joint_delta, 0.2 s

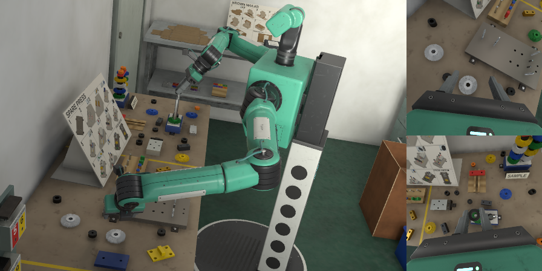R joints 92 31 -86 132 -119 82 75, 476 -12 998, 50 28 -82, 47 -88 -1, 25. L joints 96 110 -106 78 -55 78 -91, 323 746 879, 34 -46 -82, -79 -61 1, 73. Torso joints 579. Base. Camera -196 1773 1771, 25 -85 -46, -92 -35 15

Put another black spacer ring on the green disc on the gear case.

R500501500500500500500475 L499484465433523501439500 B500500500
